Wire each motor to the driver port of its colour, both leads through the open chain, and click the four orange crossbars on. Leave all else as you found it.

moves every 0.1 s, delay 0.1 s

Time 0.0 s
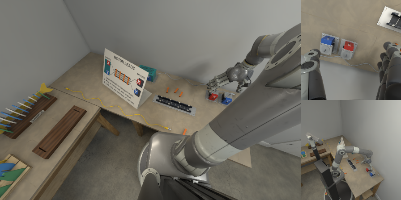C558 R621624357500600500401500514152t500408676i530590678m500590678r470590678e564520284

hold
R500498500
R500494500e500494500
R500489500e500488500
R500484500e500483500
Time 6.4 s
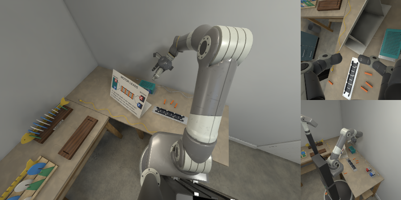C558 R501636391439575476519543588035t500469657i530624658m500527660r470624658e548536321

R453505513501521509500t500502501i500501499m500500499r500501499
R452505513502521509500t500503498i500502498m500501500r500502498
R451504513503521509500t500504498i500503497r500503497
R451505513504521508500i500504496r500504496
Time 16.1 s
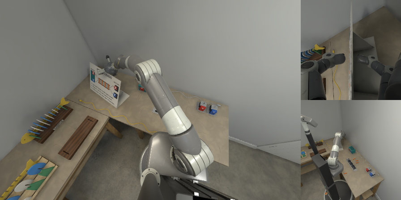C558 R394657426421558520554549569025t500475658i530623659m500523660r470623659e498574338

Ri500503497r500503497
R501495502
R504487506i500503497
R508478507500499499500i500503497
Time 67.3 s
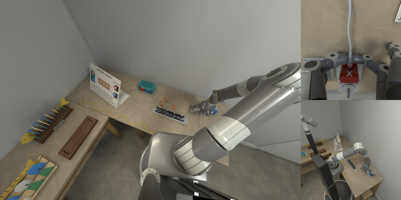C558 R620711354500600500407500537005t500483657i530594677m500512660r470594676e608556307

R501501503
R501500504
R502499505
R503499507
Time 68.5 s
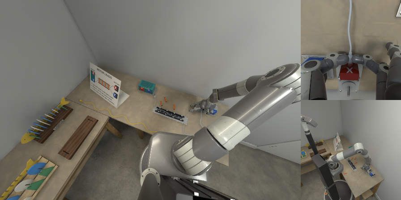C558 R621711357500600500407500537005t500483657i530594677m500512660r470594676e609557308

R499500498
R499500498
R499500498
hold
Rt500514491m500479487
Rt500511494m500484491
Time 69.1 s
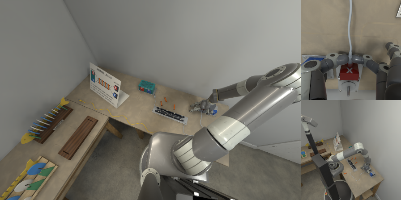C558 R621711356500600500407500537005t500483657i530594677m500512660r470594676e608556307

Rt500504498m500494497
Rt500499500m500501500
Rt500498500m500502500
Rt500496500m500503500
Rt500496500m500504500
Rt500491500i500515492m500510499r500514493
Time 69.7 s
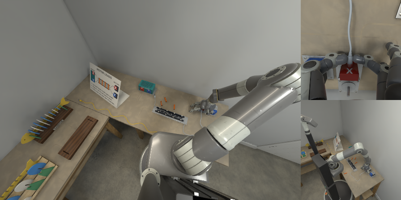C558 R620711356500600500407500537012t500480658i530594677m500515661r470594676e609556307

Rt500494500i500522487m500508499r500517491
Rt500497500i500523486r500521488
Ri500516489m500502500r500518488
Ri500510492r500513490
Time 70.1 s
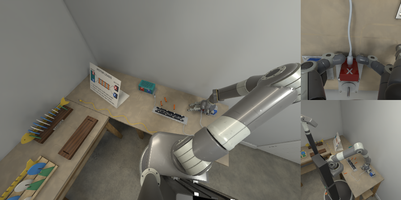C558 R620711356500600500407500537025t500475657i530618662m500523660r470616664e609556307

Ri500506495r500508493
Rr500504496
Ri500504496
Ri500502498r500502499
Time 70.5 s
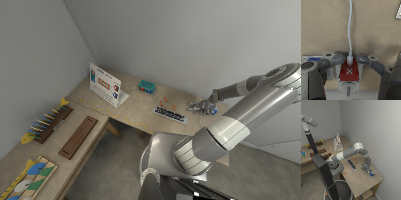C558 R620711356500600500407500537024t500475657i530623659m500523660r470624658e609556307

R500498500i500502498
R499489499i500503497
R497480498
R486476499500498500500
R473478502500495500500i500504496e487482494
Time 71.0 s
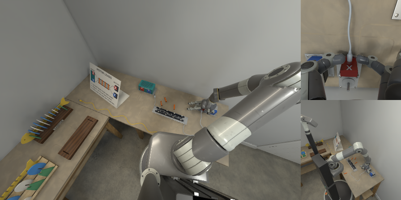C558 R619705355500600500407500537024t500475658i530622659m500523660r470625657e605551304

R462487510500493500500e485488504
R455497518500492501500e483496516
R452501522500491501500
R452501522500491501500
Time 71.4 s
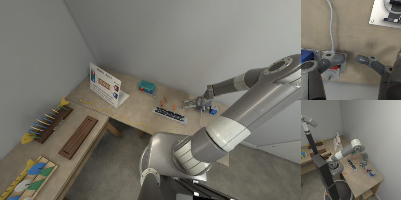C558 R602701361499600501403499526024t500475658i530622659m500523660r470625657e598547309

R452500520500491501500
R452501520500490501500
R452501521500490501500
R452501521500491501500
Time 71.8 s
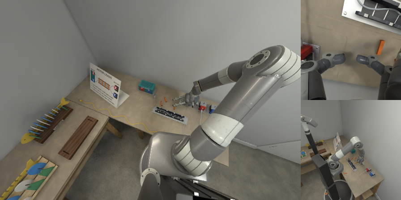C558 R580701370498600500401498511024t500475658i530622659m500523660r470625657e589548319

R453500521500491501500
R453500521500491501500
R452501521500491501500
R452501522501491501500
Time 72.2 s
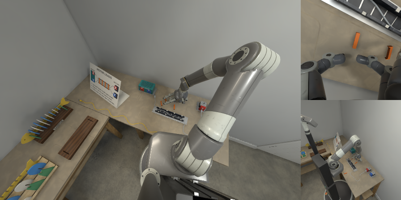C558 R559701379497600500400497497024t500475658i530622659m500523660r470625657e580551328

R452500521501490501500
R453500521500490501500
R453501521500491501500
R452502521500491501500
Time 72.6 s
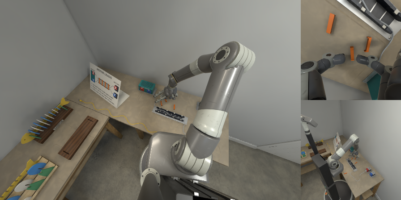C558 R538702389496600499402496483024t500475658i530622659m500523660r470625657e570556336

R453504521500491501500
R455506520500491501500e481520518
R463506516500492501500e484519515
R473506512501495501500e487514511
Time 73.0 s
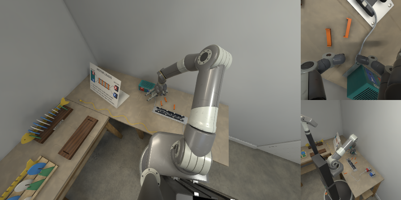C558 R517704397495600498405495469024t500475658i530622659m500523660r470625657e561565344

R486504506
R496501502501499500500
hold
hold
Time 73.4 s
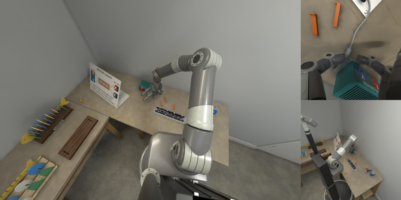C558 R512705400495600498406495466024t500475658i530622659m500523660r470625657e559567346

R501511501500498500500
R502521502499497500500
R502525502499497500500
R501522501
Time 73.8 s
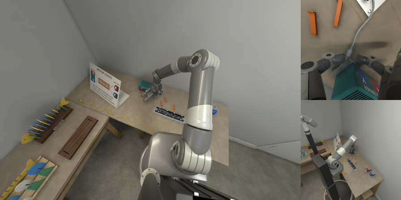C558 R512711400495600497407495463024t500475658i530622659m500523660r470625657e559572348

R500517500
R499512500
R500507499
hold
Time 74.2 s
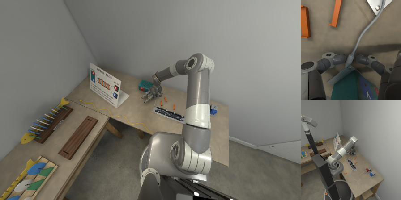C558 R512718400495600497408495462024t500476657i530622659m500523660r470625657e558576350

Rt500500501
hold
R500501500500500501500t500503501i500503497m500496500
Rt500504501
Rm500495500
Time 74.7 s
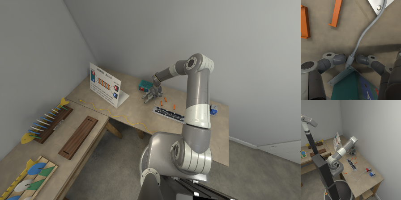C558 R513718401495600498408495462021t500477657i530622660m500521660r470625657e558576350

R499501499t500503501i500503497m500495500
Rt500503501m500495500
Rm500495500
Rt500500501m500501500
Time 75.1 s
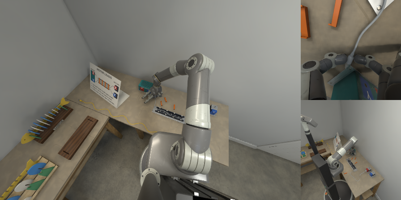C558 R512718401495600498408495462013t500480657i530621660m500516660r470625657e558576350

Rt500503498i500502498m500493496r500497502
Rt500508495i500499501m500485491r500494505
Rt500512493i500495504m500478487r500493506
Ri500493505m500481489r500492506
